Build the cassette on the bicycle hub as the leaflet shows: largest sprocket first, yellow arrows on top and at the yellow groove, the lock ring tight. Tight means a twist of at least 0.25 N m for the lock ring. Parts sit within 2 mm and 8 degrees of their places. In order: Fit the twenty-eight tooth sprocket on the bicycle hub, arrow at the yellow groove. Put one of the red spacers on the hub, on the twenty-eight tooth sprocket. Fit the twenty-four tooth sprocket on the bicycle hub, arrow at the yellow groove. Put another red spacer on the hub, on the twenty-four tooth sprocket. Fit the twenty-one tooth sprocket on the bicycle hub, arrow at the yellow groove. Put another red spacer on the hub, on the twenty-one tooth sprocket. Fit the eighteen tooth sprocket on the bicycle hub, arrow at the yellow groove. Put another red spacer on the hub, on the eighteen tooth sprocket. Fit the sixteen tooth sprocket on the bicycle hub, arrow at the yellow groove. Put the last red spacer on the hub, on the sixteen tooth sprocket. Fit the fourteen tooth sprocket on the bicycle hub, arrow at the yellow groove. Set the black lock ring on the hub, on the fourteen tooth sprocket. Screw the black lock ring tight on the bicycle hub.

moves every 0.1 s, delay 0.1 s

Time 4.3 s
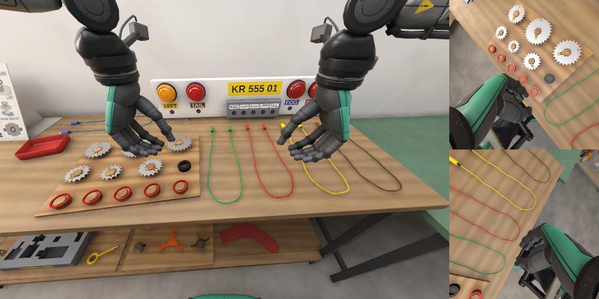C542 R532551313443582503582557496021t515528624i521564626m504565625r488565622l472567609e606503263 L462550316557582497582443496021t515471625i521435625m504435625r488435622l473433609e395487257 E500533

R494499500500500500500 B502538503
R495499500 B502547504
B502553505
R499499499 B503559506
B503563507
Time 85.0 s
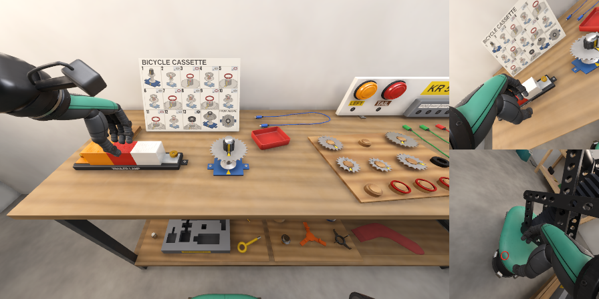C542 R575690233500600500429500429060t515509625i524584626m506584625r490540566l479539559e616563243 L438552314500600501500501400026t515474624i521432625m504433625r488432622l472430609e371530242 E500533

R501512499e503513498 L500498500e501511506
R500514500e502516498 Le501514508
R500516500e503518499 Le501516510
R500518499499500500500e503520499 Le502517512
R500520500e503522500 Le502519514
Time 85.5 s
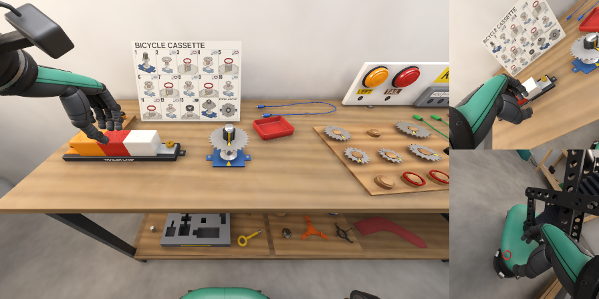C544 R576688228500600500429500429060t515509625i524584626m506584625r490540566l479539559e617561238 L438543310500600501500501400026t515474624i521432625m504433625r488432622l472430609e371526241 E500533

R500521500e503522500 L500498500e502520515
R500522500e503523501 Le503520517
R500523500e503523501 Le503520518
R500523500e503523501 Le504520519
R500523500e503524501 Le505520520
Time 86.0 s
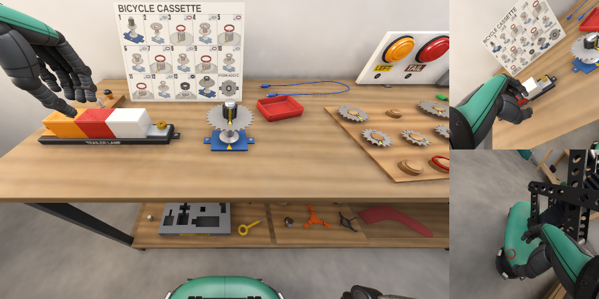C548 R576685221500600499429499429060t515509625i524584626m506584625r490540566l479539559e619558232 L438528303500600501500501400026t515474624i521432625m504433625r488432622l472430609e373521242 E500533

R500522500e504523502 L499500500e505520522
R500521500e504522502 Le506520524
R500519501e504520502 Le507519523
R500517501e503518501 Le507515521
R500516500e503517501 L500500499e506513518
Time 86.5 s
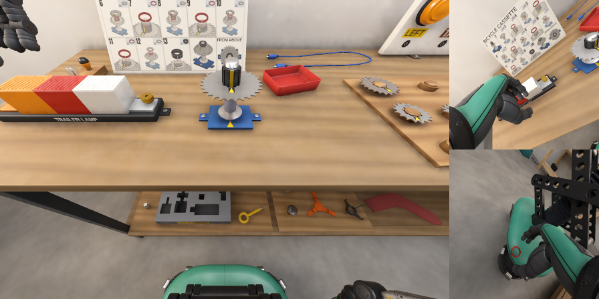C553 R576679213500600499429499429060t515509625i524584626m506584625r490540566l479539559e621553225 L438511295500600501500501400026t515474624i521432625m504433625r488432622l472430609e375515245 E500533

R500514501e502515501 L500500500e505510515
R500512501501500500500e502512500 L500502500e505509513
R500508501e501508499 Le503505508
R500506500e500508499
Re500503498 L500500500
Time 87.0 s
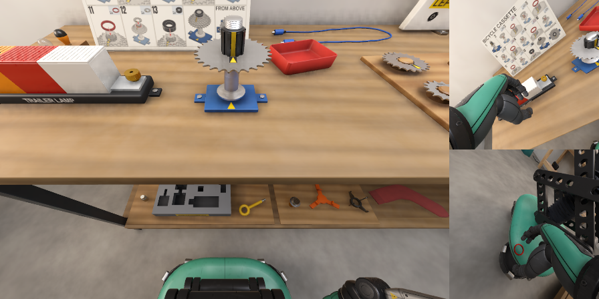C555 R576675209500600500429500429060t515509625i524584626m506584625r490540566l479539559e622550221 L438501291500600501500501400026t515474624i521432625m504433625r488432622l472430609e378510248 E500533

hold
R500500500
hold
hold
hold
Rt500499500i500502500m500499500
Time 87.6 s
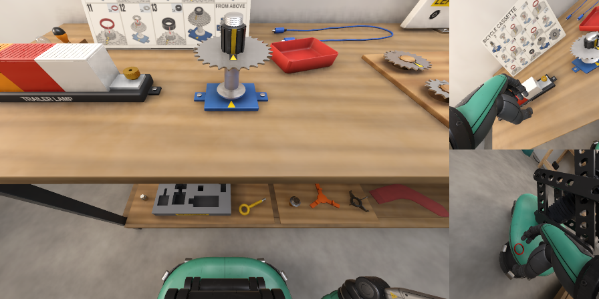C555 R576676210500600500429500429060t515509625i524584626m506584625r490540566l479539559e622550220 L438501291500600501500501400026t515474624i521432625m504433625r488432622l472430609e378510248 E500533

Rt500494500i498508500m499487496
Rt500487500i495515500m499470480
Rt500482499i494518498m499465462
Rt500484498i494514497m500473459
Ri497507498
Ri497503499m501496486
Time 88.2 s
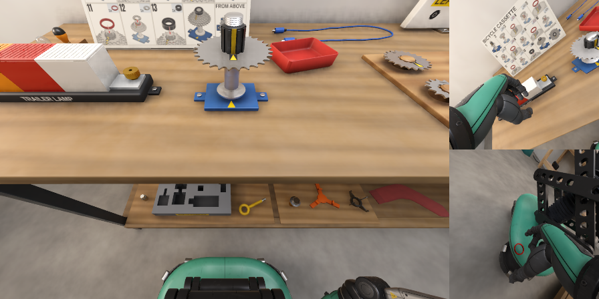C555 R576676210500600500429500429070t515490624i517604624m505545585r490540566l479539559e622551220 L438501291500600501500501400026t515474624i521432625m504433625r488432622l472430609e378510248 E500533

Rm501499493
hold
Rt500502501i500499500
R496502499500495500500t500511502i500494502
R491505498500489500500t500516501i500489502
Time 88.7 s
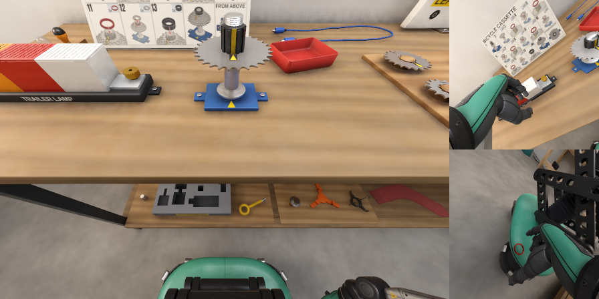C555 R576676210500600500430500429071t515489623i515605624m506543575r490540566l479539559e622551220 L438501291500600501500501400026t515474624i521432625m504433625r488432622l472430609e378510248 E500533

R486507498500484500500t500514499i500485499
R485508498500482500500t500510495i500487497
R484508497500481500500t500509489i500490491
R485509496500481500500t501510484i501489484
R485509497500481500500t501509495i500494498m500500499
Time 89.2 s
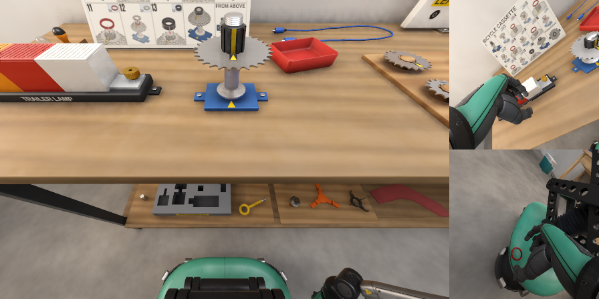C555 R569679208500600500453500412039t515510617i515585620m506543575r490540566l479539559e618558223 L438501291500600501500501400026t515474624i521432625m504433625r488432622l472430609e378510248 E500533

R486510498500481500500t500513499i501486494m500500497r500500498l500500498
R487512498500481500500t499501496i500499495m500501500r500500501l500500501
R489514498500481500500t500505496i501493495m500500499r500500499l500500499
R492515499500481500500t501512495i502490497m500500497r500500497l501501498
R497515499500482500500t500496501i500503500m500500501r500500501l501500500
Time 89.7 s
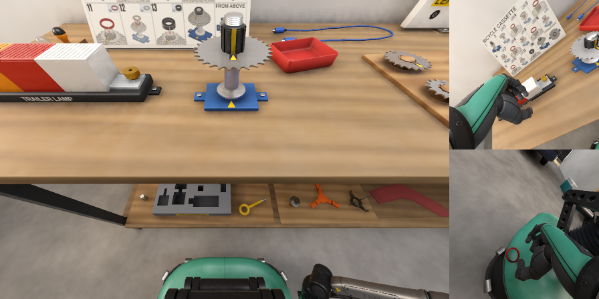C555 R562686207500600500485500401024t516520609i516574610m506544573r490540565l478539559e611569226 L438501291500600501500501400026t515474624i521432625m504433625r488432622l472430609e378510248 E500533

R499511499500487500500t500494498i499507497
R500505500t500489498i499511498r500500502l500500502
R500501500t500495498l500500501
hold
hold
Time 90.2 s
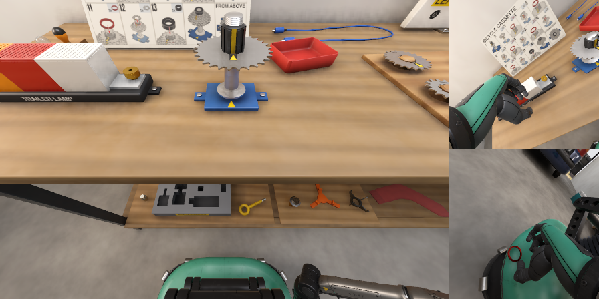C555 R562689207500600500500500400031t516515607i516579608m506544574r490540566l479539560e607574228 L438501291500600501500501400026t515474624i521432625m504433625r488432622l472430609e378510248 E500533

hold
hold
R500500499500499500500
R499500498
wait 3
R500506500
R499513500
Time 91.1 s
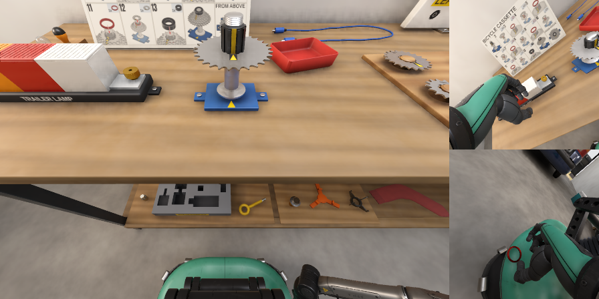C555 R561690207500600500501500400031t516515607i516579608m506544574r490540566l479539560e607574228 L438501291500600501500501400026t515474624i521432625m504433625r488432622l472430609e378510248 E500533

R498517499
R498517499
R499516499
R499513500
R499509500
